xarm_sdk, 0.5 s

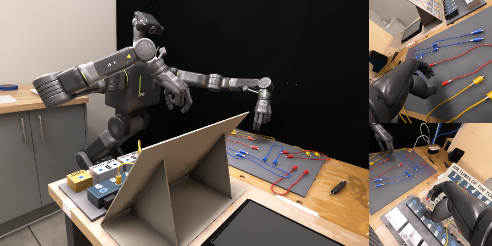R 429 -271 1090, -5 25 -97, 98 17 0, 34, tips 15 22 124, 24 71 125, 6 72 125, -10 40 66, -21 39 60. L 648 179 949, -1 0 -100, -21 98 0, 27, tips 15 -26 124, 23 -68 125, 6 -68 126, -10 -40 66, -21 -39 59. Base. Camera 808 -956 1292, -43 85 -32, 88 47 8
right.set_servo_cartesian([428.7, -270.8, 1090.0, -179.9, -14.8, 100.0])
right.set_gripper_position(305)
right.move_thumb(14.8, 22.0, 124.4)
right.move_index(23.7, 71.4, 125.5)
right.move_middle(6.3, 71.6, 125.3)
right.move_ring(-9.8, 40.1, 66.0)
right.move_little(-21.4, 38.8, 59.8)
left.set_servo_cartesian([647.7, 179.3, 948.6, -179.9, -0.4, -168.0])
left.set_gripper_position(243)
left.move_thumb(15.3, -25.7, 124.2)
left.move_index(23.4, -67.9, 125.2)
left.move_middle(6.1, -68.3, 125.6)
left.move_ring(-9.7, -40.0, 65.8)
left.move_little(-21.3, -39.1, 59.3)
base.move(0.0, 0.0, 0.0)

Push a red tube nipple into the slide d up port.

right.set_servo_cartesian([428.5, -270.7, 1090.1, -179.9, -14.8, 100.0])
right.set_gripper_position(302)
right.move_thumb(14.9, 22.8, 124.3)
right.move_middle(6.3, 70.9, 125.2)
right.move_ring(-9.8, 40.2, 65.6)
right.move_little(-21.1, 38.8, 59.8)
left.set_servo_cartesian([651.0, 179.4, 941.9, -180.1, 0.0, -169.7])
left.set_gripper_position(244)
left.move_thumb(15.4, -25.6, 124.2)
left.move_middle(6.1, -68.4, 125.5)
left.move_ring(-9.8, -40.0, 65.4)
left.move_little(-21.0, -39.3, 59.0)
